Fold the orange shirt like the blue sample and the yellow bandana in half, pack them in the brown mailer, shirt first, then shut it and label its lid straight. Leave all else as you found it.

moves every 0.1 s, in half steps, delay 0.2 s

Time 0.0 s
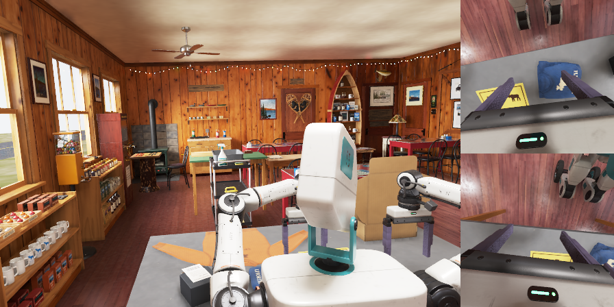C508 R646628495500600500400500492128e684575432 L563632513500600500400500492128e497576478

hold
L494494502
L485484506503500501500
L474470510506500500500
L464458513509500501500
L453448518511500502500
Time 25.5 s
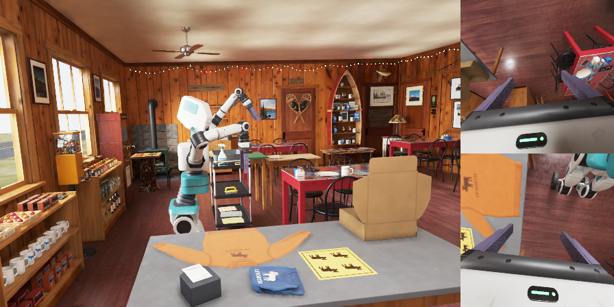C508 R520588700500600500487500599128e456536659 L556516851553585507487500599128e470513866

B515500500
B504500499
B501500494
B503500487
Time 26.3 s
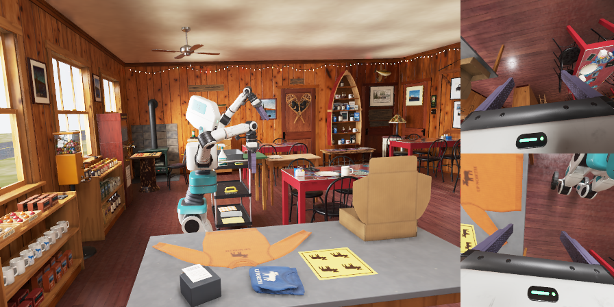C508 R529588697500600500492500600128e466535659 L571516846553585504492500600128e487513866

R499500498 B514499455
B515499450
B517499444
L499500498 B519499439
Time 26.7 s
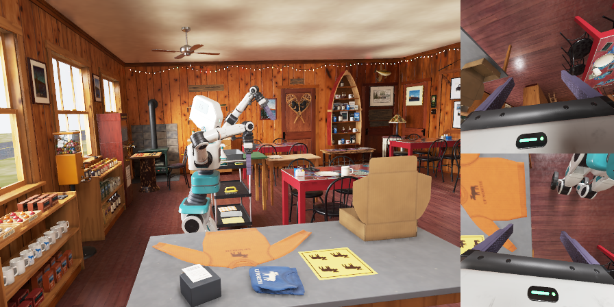C508 R522588687500600500505500600128e457536657 L584516828553585497505500600128e502513859

L501500497 B520499435
B521499431
B522499428
B523498425
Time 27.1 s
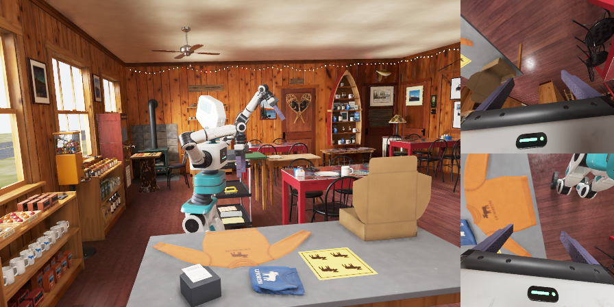C508 R510588672500600500524500597128e441536655 L598516799551585487524500597128e523513846

B524498422
R497500499 B525498420
R497500499 B525498418
B525498417
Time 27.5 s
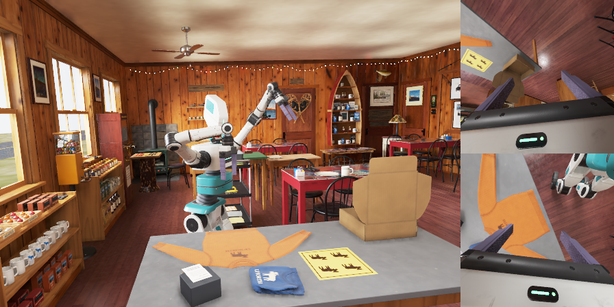C508 R492588657500600500546500589128e421536657 L607516760547585476546500589128e545513824

B525498417
B525498418
B525498418
B525498419
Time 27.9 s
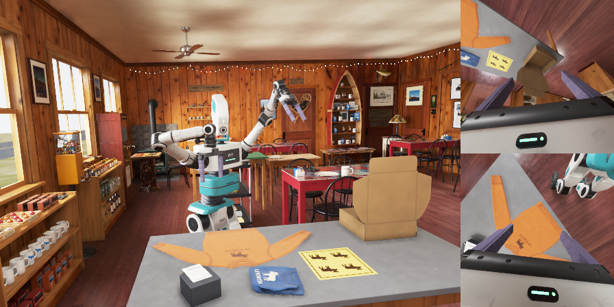C508 R469588647500600500567500574128e400536665 L606516717539585464567500574128e562513794

B524498421
B523499424
B522499427
B521499430
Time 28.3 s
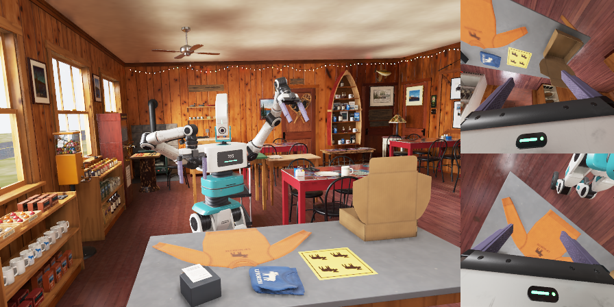C508 R445588642500600500583500556128e382536677 L595516677529585456583500555128e571513762

B520498434
R500500500 B519499439
B518499443
B516499448
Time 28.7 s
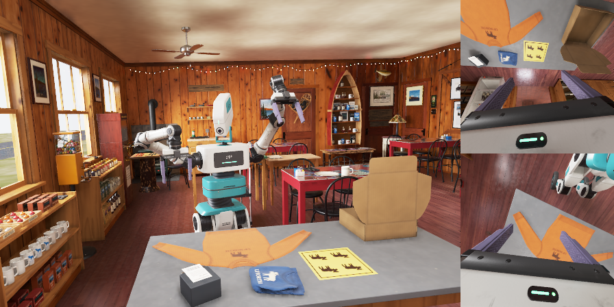C508 R424588644500600500593500537128e370536691 L578516646519585451593500537128e573513733

R502500499 B514499454
B512500460
L503500501 B510500466
B508500472
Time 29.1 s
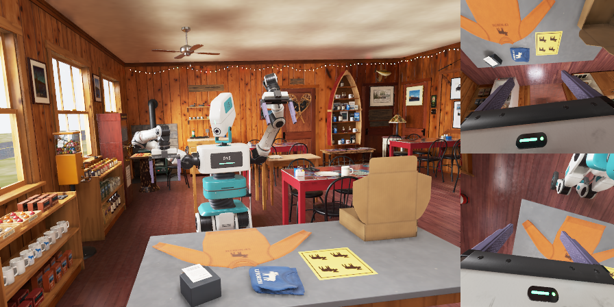C508 R409588647500600500598500522128e363536703 L561516625512585448598500522128e570513712

B507500478
R500500500 B505500485
R502500499 L503500501 B502500492
hold
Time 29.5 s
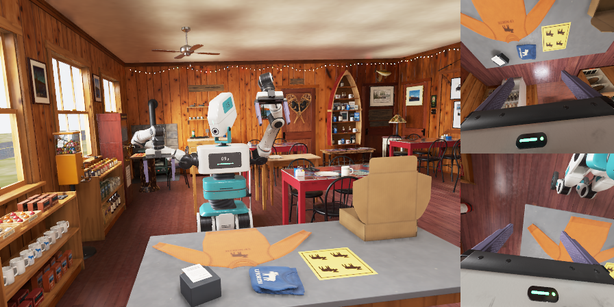C508 R402588650500600500599500514128e360536710 L552516616507585447599500514128e567513700

hold
hold
hold
hold
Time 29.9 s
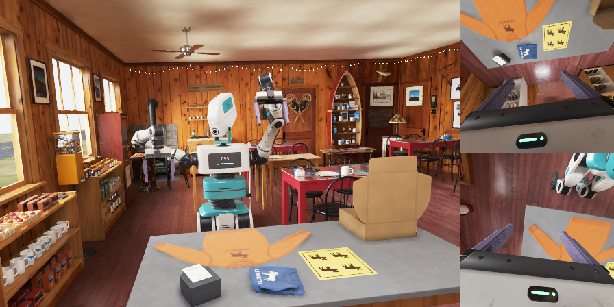C508 R401588651500600500599500513128e360535711 L551516616507585447599500513128e567513699

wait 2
B508500500
B523500500
B538500500
B544500500
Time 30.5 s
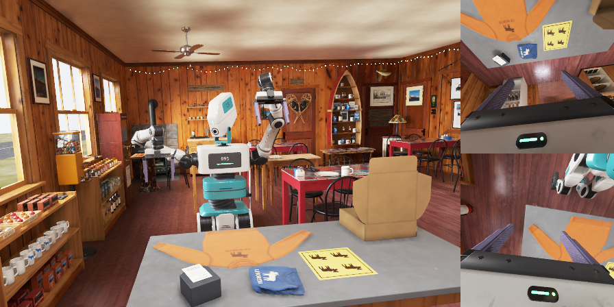C508 R401588650500600500599500513128e360535710 L551516615507585447599500513128e567513698

B541500499
B529500499
B512500500
hold
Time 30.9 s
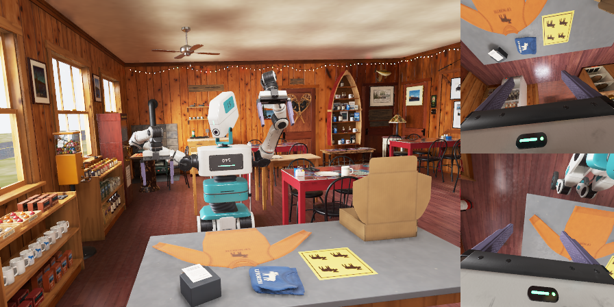C508 R404589632500600500599500513128e362535693 L554517596507585448599500513128e569513680

hold
hold
hold
hold
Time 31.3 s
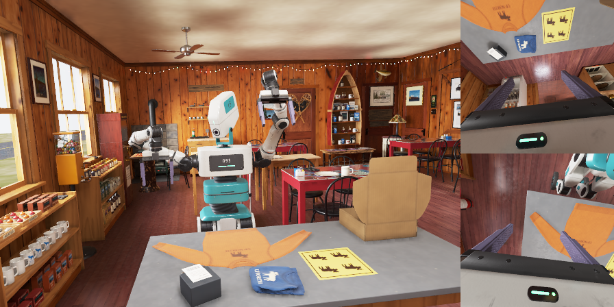C508 R404588630500600500599500513128e362535690 L554516595507585447599500513128e570513677

hold
hold
hold
hold
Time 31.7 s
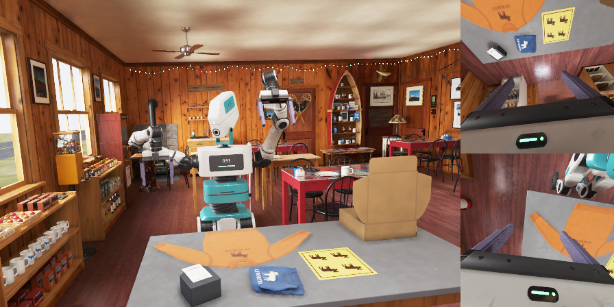C508 R404588629500600500599500513128e362535690 L554516594507585447599500513128e570513677

R498500501500502500500
R496502500499508498500
R492502497499514496500
R488504496500520494500
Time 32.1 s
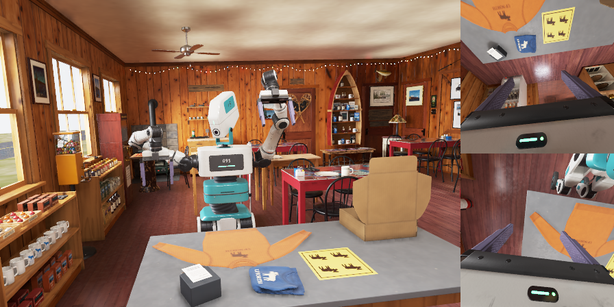C508 R404588629500600500599500512128e362536690 L554516594507585447599500513128e570513677

R481508496499528492500
R479510495498536490500
R478514493500542489500
R477518491503548486500e484530515
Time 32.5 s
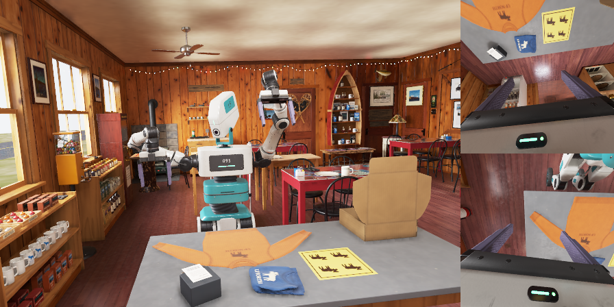C508 R401589629505600499600495497128e360539692 L554516594507585447599500513128e570513677

R477522490504552483500
R479526489506556483500
R483532489508560482500
R488536485511562479500
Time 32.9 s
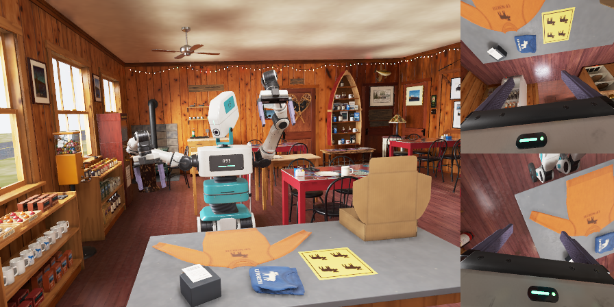C508 R396593627515599497591485462128e356547695 L554516594507585447599500513128e570513677

R495540482515562477500
R503544480519564478500e491562488
R512548476524564478500e496560478
R524550474526560479500e499562470
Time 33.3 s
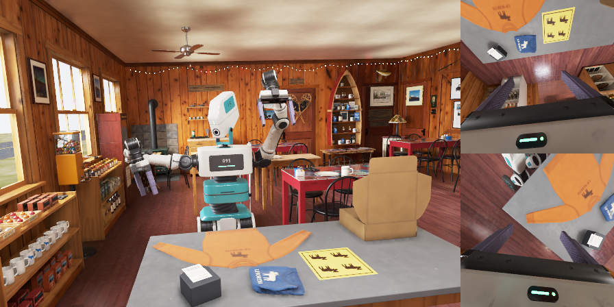C508 R394601624529596495560478423128e352561695 L554516594507585447599500513128e570513677

R535550469531558480500e505566464 Le498498501
R547548465533558481500e512562453
R562546461535554485500e519556444
R572548460538552488500e525548437
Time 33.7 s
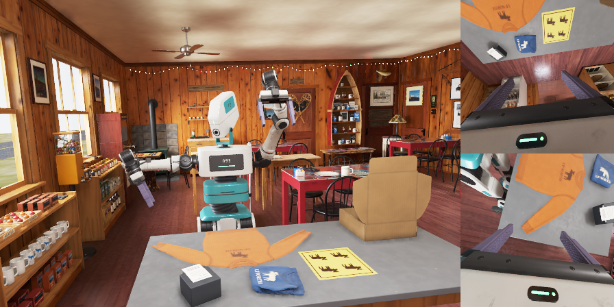C508 R398612618543590498515490402128e353575689 L554516594507585447599500513128e569513677

R584542455540548491500e533540430
R594538456540546498500e541530422
R601536457539542502500e549522420
R606532458537540507500e556510417
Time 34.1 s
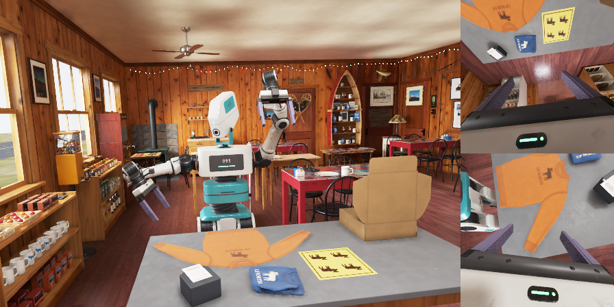C508 R414622609552585504476520405128e358586674 L554516594507585447599500513128e570513678

R605528460533538513500e561498419
R600522464527534520500e565488424
R591516470522534524500e564472431
R580512469517534528500e568464436
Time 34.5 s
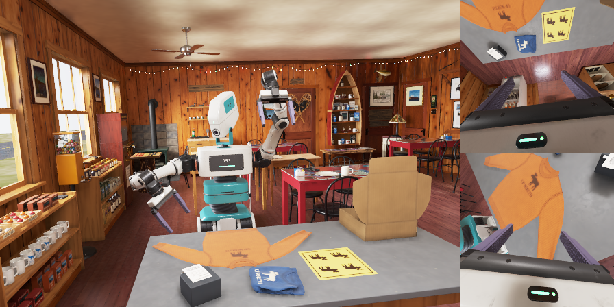C508 R437629599550586514448542426128e371589655 L554516594507585447599500513128e570513678

R570508469511534528500e567462445
R558504472504532528500e560454456
R547498471499532530500e559450463
R535494469496532529500e558450472
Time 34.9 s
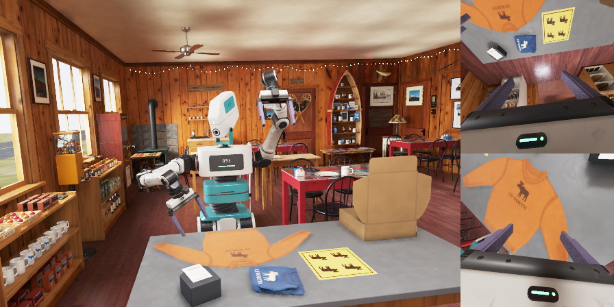C508 R456632592535592515423538448128e386582640 L554516594507585447599500513128e570513678

R529492470492530524500e553458476
R521490471490526523500e544458486
R513488472488524519500e542460486
R510486475489520517500e532466494
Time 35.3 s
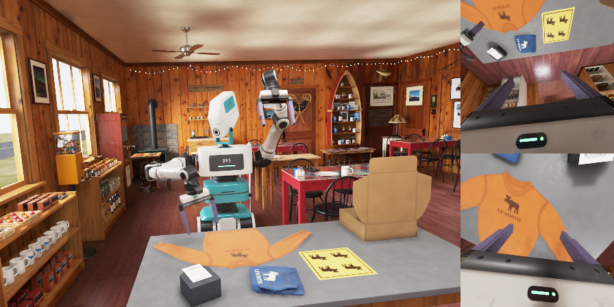C508 R464631586517598507407518468128e399571633 L554516594507585447599500513128e570513678

R507488480490516512500e529472493
R504488483493512509500e524480495
R502492489494510507500e515484499
R500496494
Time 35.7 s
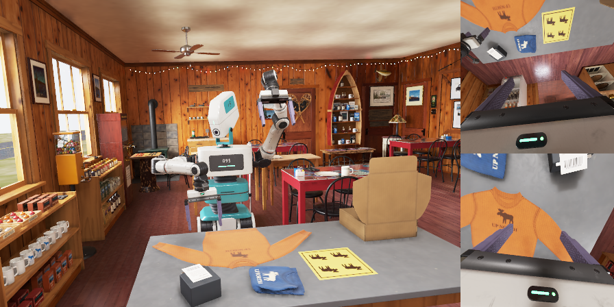C508 R467628580504600498402504483128e407564631 L554516594507585447599500513128e570513678

hold
R500500500500500500500
hold
hold
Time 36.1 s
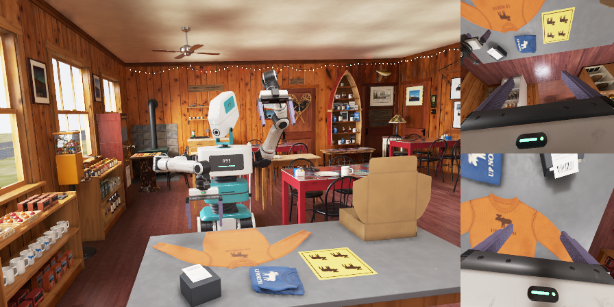C508 R467627578501600495401500487128e409561631 L554516594507585447599500513128e569513677

hold
L500502500500498500500
L501506497501496502500
L500510494500492506500
L500516489501488508500
L500522489502484510500
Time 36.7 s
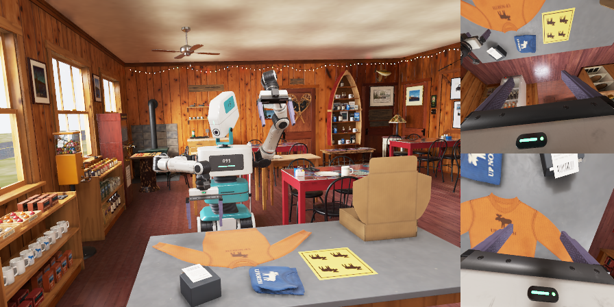C508 R467627579501600495401500487128e410561631 L554516594507585447599501514128e570513677

L499526487502480512500
L498530484503474514500
L497536482502472516500
L497540480503468518500
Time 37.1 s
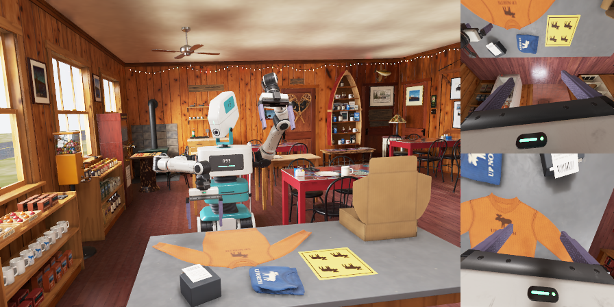C508 R467627579501600495401500487128e410561631 L554521592507586449596508526128e571515676

L499546481503464518500
L497552480503460520500
L499556479504458522500
L499560479504456522500e510528475
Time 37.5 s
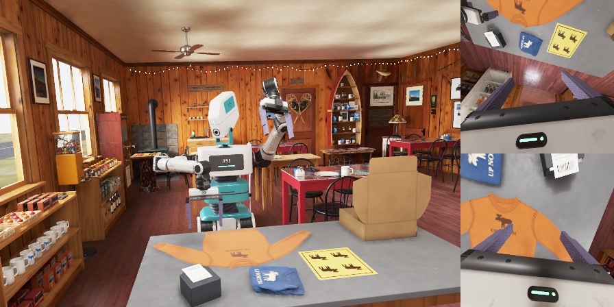C508 R467627579501600495401500487128e409561631 L554530587507588453585519550128e572518672

L497564480505452524500
L495568481505448524500
L494570483505446524500
L494572483505444524500
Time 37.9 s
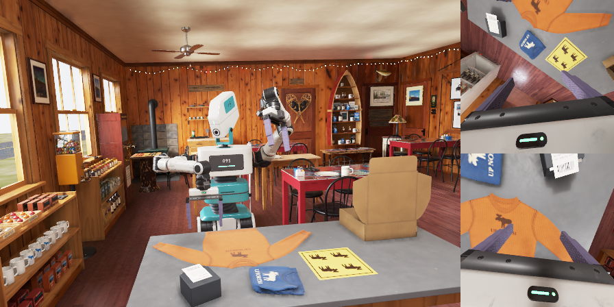C508 R467627578501600495401500487128e409561631 L553543583507591459558530576128e574524667

L494576485505444524500
L491580488504442522500
L491580493504440522500e514538480
L492580495506440521500
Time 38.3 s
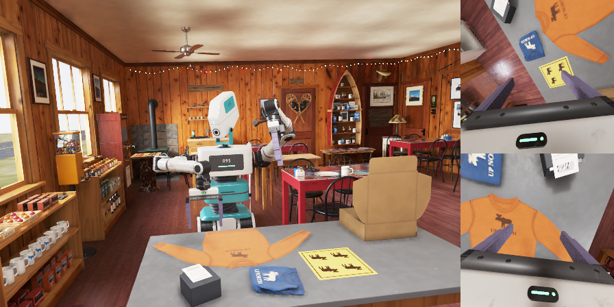C508 R467627578501600495401500487128e409561631 L552560579507594465516533593128e575530663

L492580497506440521500
L490580502505440519500
L489578504506442517500
L489576506506442517500
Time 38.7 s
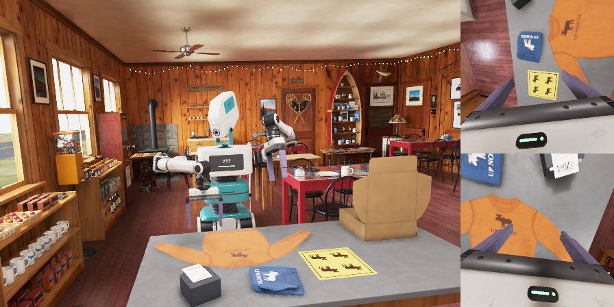C508 R467627578501600495401500487128e409562631 L550578578506596473468528590128e578538659

L488576507506442515500e510538488
L489574511507444512500e510542488
L490568512507446512500e510534492
R500500500 L490564512507450512500
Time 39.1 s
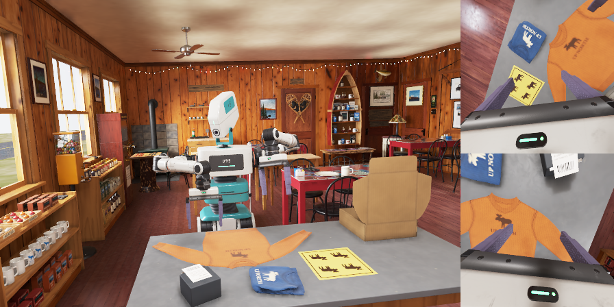C508 R467627578501600495401500487128e410561631 L547595579505598480429518568128e580546656

L489562515506452511500
L489558517505456509500
L491552516505458507500
L491546516507462506500
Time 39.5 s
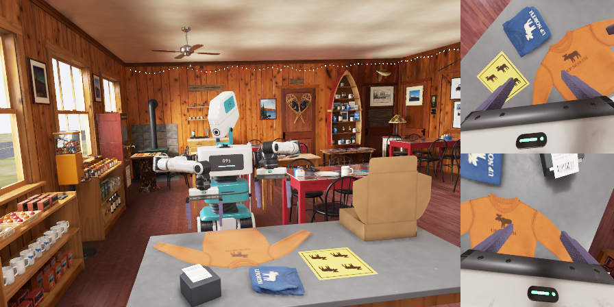C508 R467627578501600495401500487128e410561631 L545610582503599486407508535128e582552655

L490540514507466506500
L492536512504470505500e506524498
L493532511503476503500
L495526510503480503500
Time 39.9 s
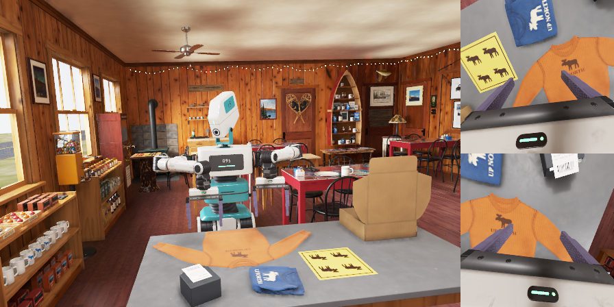C508 R467627578501600495401500487128e410561631 L543620585502600492400502507128e583557654

L497518508503484501500
L498514507503488501500
L498508505
L499504503500498500500
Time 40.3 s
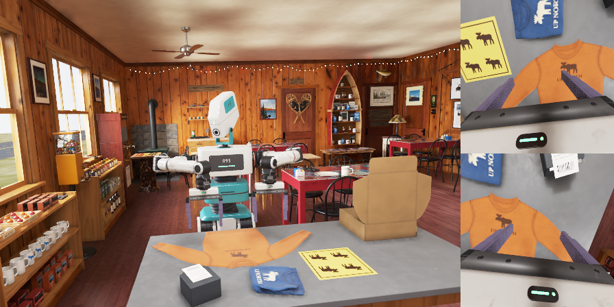C508 R467627578501600495401500487128e410561631 L542626587501600494400500490128e583560654

L500500500
hold
hold
R503512497500502500460 L499512496502498499460
R506526493500506500460 L496526491503496501460
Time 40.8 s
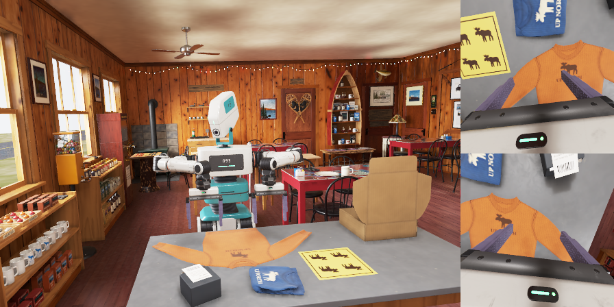C508 R467627578501600495401500487128e410561631 L541627588501600495401500487128e584561654

R510542488503508501460 L497542486503492501460
R513552484504510500500 L498552484503490501500
R515556484502510499460 L495556482502488499500
R513556484500512500460 L495556481502488499460
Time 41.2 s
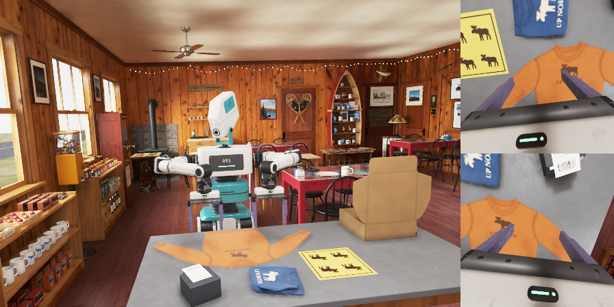C508 R468632577500600496400500491112e412564630 L541632586501600496401500484128e581564652

R513556484502512499500 L495556481503490501461
R515556484502510499500 L497556482503490501500
R514556486502510499500 L496556484500490500500
R512556487502510499500 L494556485500490500500
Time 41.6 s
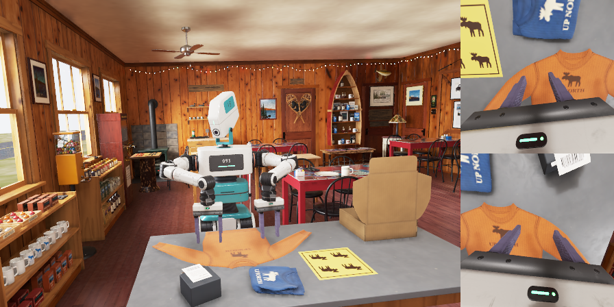C508 R471645573500600498400500500081e419571628 L540645582500600499403500475050e575571649

R508556488500508500500 L497556486500492500500
R507556491500506500500 L498556490500494500500
R505546496 L499546496
R502534499 L499532498
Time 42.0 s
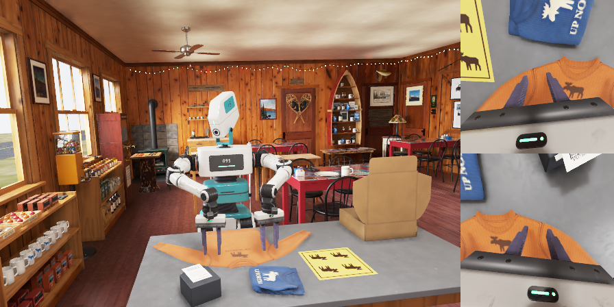C508 R474658571500600500400500507050e426578628 L539658579500600500405500468049e569578647

R500516500 L500516500500500500500
hold
hold
hold
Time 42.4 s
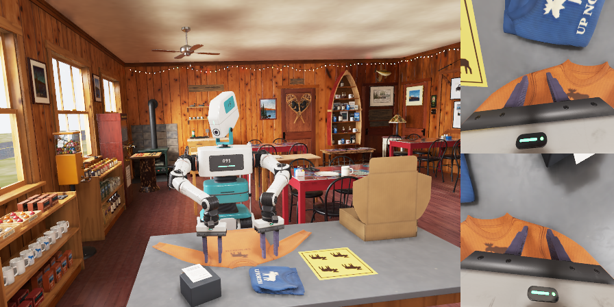C508 R474665570500600500400500508050e429582628 L539665579500600500406500467049e567582646

hold
R500502500 L500502500
R500504500 L500504500
R500504500 L500506500
R500504500 L500506500
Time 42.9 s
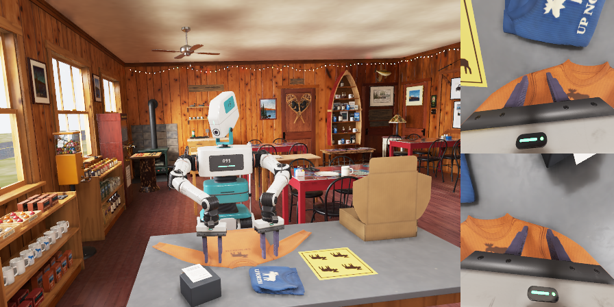C508 R474665570500600500400500508050e429582628 L539665579500600500406500467049e567582646

L500508500
R500504500 L500508500
R500504500 L500506500
R500506500 L500504500
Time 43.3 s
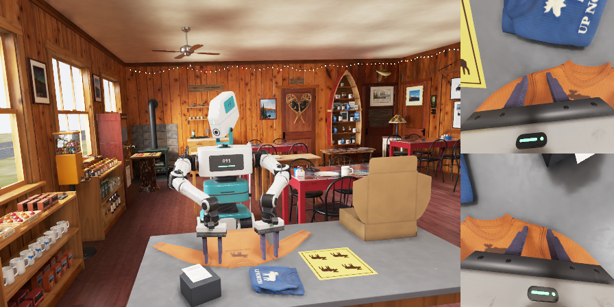C508 R475666570500600500400500508050e429583628 L539667579500600500406500467049e566583646

R500506500 L500504500
R500504500 L500504500
R500502500
hold
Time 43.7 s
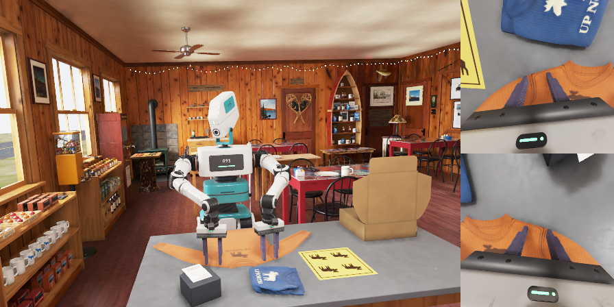C508 R475667570500600500400500508050e430584628 L539668578500600500406500467049e566584646

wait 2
R500502500 L500504500
R500504500
R500504500 L500506500
R500504500
R500504500
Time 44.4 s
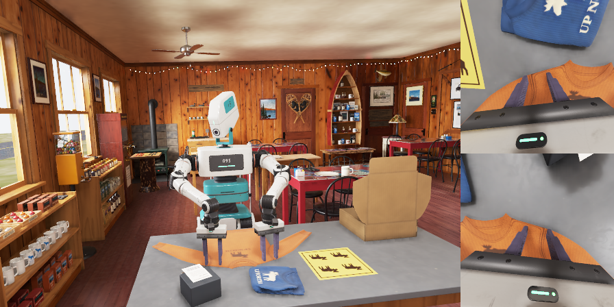C508 R475668570500600500400500508050e430584628 L539668579500600500406500467049e566584646

R500506500
hold
L500508500
R500506500
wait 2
R500506500500500500495 L500508500500500500495
hold
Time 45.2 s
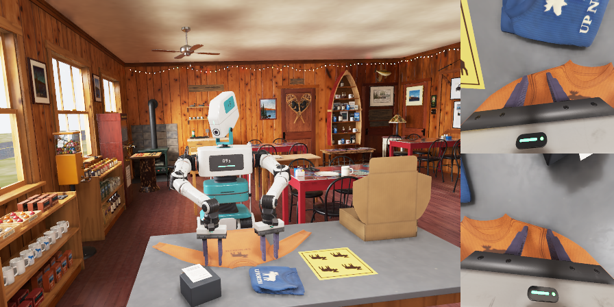C508 R475668570500600500400500508050e430584628 L539668578500600500406500467049e566584646

R500506500501500502495 L500506500500500500495
L502508499500500500495
R500506500500500500495 L502508499
L502508499502500499495
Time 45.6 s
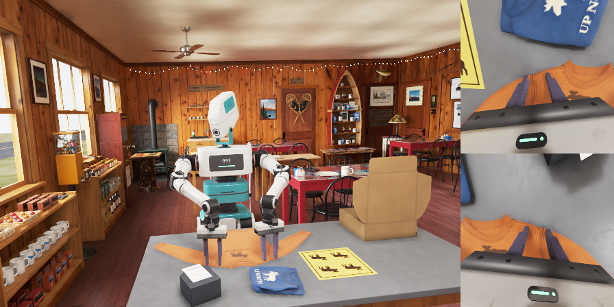C508 R475668570500600500400500508046e430584628 L539668578500600500406500467040e566584646

R497508499500500500495
L503506501500500500495
R497506499500500500495 L503508501
L502508499499500498495
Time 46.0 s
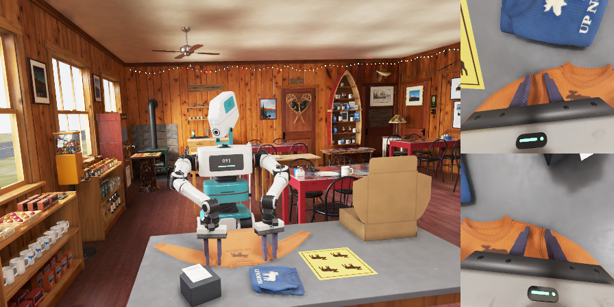C508 R475668570500600499400500508041e430584628 L539668578499600501406500467032e565584646

R498508501501500502495
L502508499502500499495
R500508500500500500495
L503508501500500500495
